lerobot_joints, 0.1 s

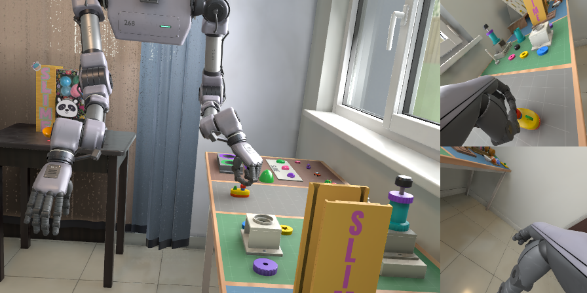R joints 25 -14 47 -22 -37 15, 611 -132 8, 0 0 -100, 100 0 0, 96, tips 15 -12 123, 26 105 124, 5 106 125, -16 106 122, -40 102 103. L joints -25 3 106 -29 -57 59, 316 356 35, 2 0 -100, -70 -71 -1, 0, tips 16 -40 105, 21 -52 106, 5 -43 72, -11 -40 64, -27 -38 57. Torso joints 537. Base. Camera 1600 171 450, -97 7 -22, 5 99 10
{"right_j1.pos": 25.3, "right_j2.pos": -13.6, "right_j3.pos": 46.7, "right_j4.pos": -22.4, "right_j5.pos": -36.9, "right_j6.pos": 15.5, "right_grip.pos": 100, "right_thumb_x.pos": 15.0, "right_thumb_y.pos": -12.0, "right_thumb_z.pos": 123.1, "right_index_x.pos": 25.9, "right_index_y.pos": 105.4, "right_index_z.pos": 124.4, "right_middle_x.pos": 5.0, "right_middle_y.pos": 106.3, "right_middle_z.pos": 125.3, "right_ring_x.pos": -16.1, "right_ring_y.pos": 106.2, "right_ring_z.pos": 121.7, "right_little_x.pos": -39.7, "right_little_y.pos": 102.0, "right_little_z.pos": 103.2, "left_j1.pos": -25.0, "left_j2.pos": 2.9, "left_j3.pos": 105.7, "left_j4.pos": -28.9, "left_j5.pos": -56.6, "left_j6.pos": 58.5, "left_grip.pos": 0, "left_thumb_x.pos": 16.3, "left_thumb_y.pos": -39.7, "left_thumb_z.pos": 104.7, "left_index_x.pos": 21.4, "left_index_y.pos": -52.2, "left_index_z.pos": 106.2, "left_middle_x.pos": 5.0, "left_middle_y.pos": -43.4, "left_middle_z.pos": 72.0, "left_ring_x.pos": -11.4, "left_ring_y.pos": -40.2, "left_ring_z.pos": 64.0, "left_little_x.pos": -27.1, "left_little_y.pos": -37.5, "left_little_z.pos": 57.2, "t1.pos": 537.4, "forward.pos": 0.0, "left.pos": 0.0, "turn_left.pos": 0.0}

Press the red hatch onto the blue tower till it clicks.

{"right_j1.pos": 25.0, "right_j2.pos": -13.6, "right_j3.pos": 47.5, "right_j4.pos": -22.2, "right_j5.pos": -37.3, "right_j6.pos": 15.1, "right_grip.pos": 100, "right_thumb_x.pos": 15.0, "right_thumb_y.pos": -12.0, "right_thumb_z.pos": 123.1, "right_index_x.pos": 25.9, "right_index_y.pos": 105.4, "right_index_z.pos": 124.4, "right_middle_x.pos": 5.0, "right_middle_y.pos": 106.3, "right_middle_z.pos": 125.3, "right_ring_x.pos": -16.1, "right_ring_y.pos": 106.2, "right_ring_z.pos": 121.8, "right_little_x.pos": -39.7, "right_little_y.pos": 102.0, "right_little_z.pos": 103.2, "left_j1.pos": -25.1, "left_j2.pos": 2.7, "left_j3.pos": 104.3, "left_j4.pos": -29.2, "left_j5.pos": -56.0, "left_j6.pos": 58.9, "left_grip.pos": 0, "left_thumb_x.pos": 16.0, "left_thumb_y.pos": -39.8, "left_thumb_z.pos": 107.0, "left_index_x.pos": 21.6, "left_index_y.pos": -52.7, "left_index_z.pos": 108.1, "left_middle_x.pos": 5.0, "left_middle_y.pos": -43.4, "left_middle_z.pos": 69.0, "left_ring_x.pos": -11.4, "left_ring_y.pos": -40.2, "left_ring_z.pos": 60.9, "left_little_x.pos": -27.0, "left_little_y.pos": -37.5, "left_little_z.pos": 55.4, "t1.pos": 536.6, "forward.pos": 0.0, "left.pos": 0.1, "turn_left.pos": 0.0}
